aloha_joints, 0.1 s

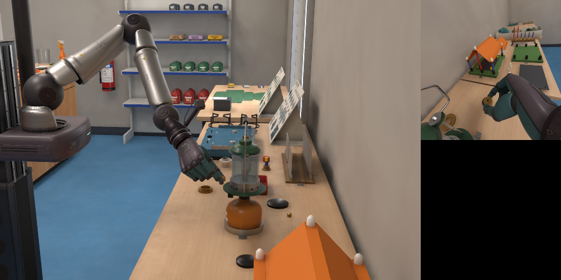R joints -37 59 -54 114 11 -14 108, 597 -150 204, 71 2 -71, 4 -100 0, 8, tips 15 31 124, 15 61 126, 7 45 63, -10 42 56, -22 42 51. Torso joints 763. Base. Camera 679 -1325 632, -9 96 -27, 100 9 0
[-0.638, 1.036, -0.935, 1.989, 0.195, -0.240, 1.890, 0.08, 0.015, 0.031, 0.124, 0.015, 0.061, 0.126, 0.007, 0.045, 0.063, -0.010, 0.042, 0.056, -0.022, 0.042, 0.051, 0.763, 0.000, 0.000, 0.000]

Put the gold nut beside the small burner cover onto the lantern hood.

[-0.895, 0.963, -1.119, 2.006, 0.271, -0.003, 1.877, 0.00, 0.016, 0.041, 0.121, 0.018, 0.050, 0.122, 0.007, 0.045, 0.062, -0.010, 0.042, 0.056, -0.021, 0.041, 0.051, 0.763, 0.000, 0.000, 0.000]
